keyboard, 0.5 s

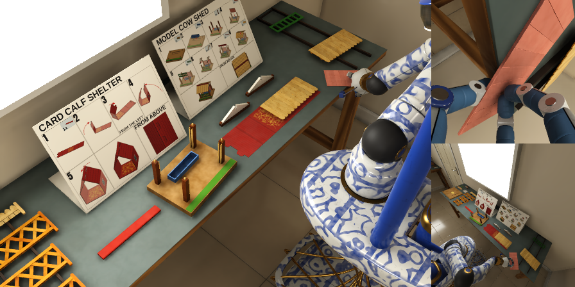R 522 1197 1378, 0 62 78, -1 -78 62, 8, tips 0 -18 146, 5 7 147, -6 7 146. Base. Camera 1207, 0 75 66, 100 0 0

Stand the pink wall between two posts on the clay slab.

> r18 x5 thumb 0 1 0 index -1 -1 -1
